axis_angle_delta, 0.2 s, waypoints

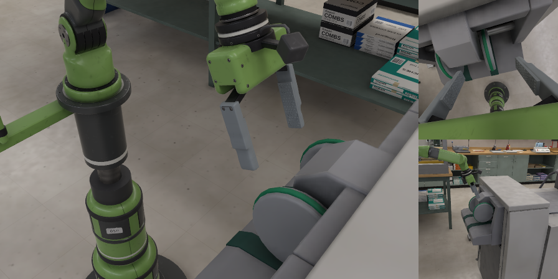R 527 -88 1112, 39 0 -92, 0 -100 0, 104. Camera 747 -493 1471, -49 61 -62, 77 64 1

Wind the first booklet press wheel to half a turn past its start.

done
